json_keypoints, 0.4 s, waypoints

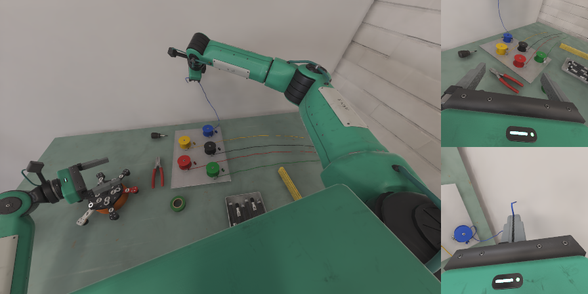R 843 -137 311, 67 8 -74, 74 -23 64, 1. L 511 249 189, 39 -87 -30, -91 -41 1, 110. Base. Head -20 50. Camera 128 -25 642, 60 -22 -77, -34 -94 0
{"right": {"points": [762.5, -147.0, 400.3, 834.8, -135.0, 304.6, 850.5, -139.9, 318.3]}, "left": {"points": [464.2, 353.8, 224.5, 451.6, 222.6, 189.4, 570.1, 276.1, 187.8]}, "base": [0.0, 0.0, 0.000], "head": [-0.345, 0.874]}

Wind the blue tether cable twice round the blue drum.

{"right": {"points": [721.2, -78.7, 316.5, 792.8, -65.4, 220.6, 804.3, -54.4, 232.8]}, "left": {"points": [464.1, 353.8, 224.7, 451.5, 222.6, 189.4, 570.0, 276.0, 187.8]}, "head": [-0.343, 0.875]}
